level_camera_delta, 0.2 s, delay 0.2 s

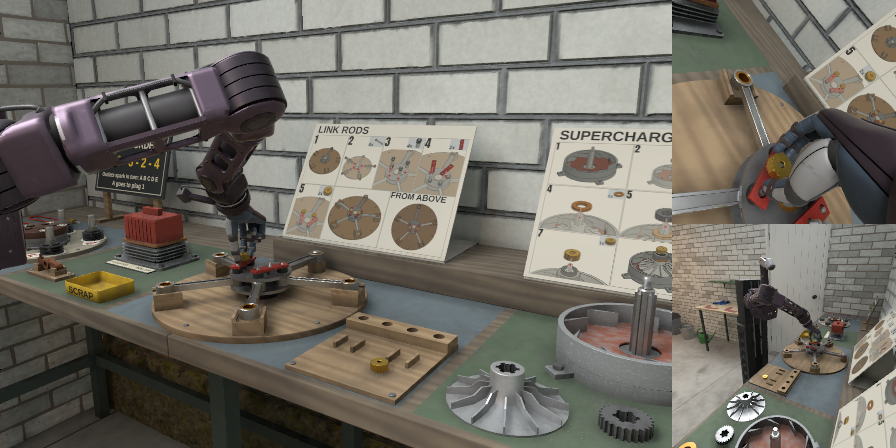R -188 294 1067, 0 100 -1, 27 1 96, 28, tips 12 19 105, 20 59 106, 5 59 106, -8 33 53, -18 33 47. Base. Camera 384, 0 22 98, 100 1 0

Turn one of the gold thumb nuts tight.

R502500502501434501500t500500500i500499500m500500500r500500502l501500502 B500500500
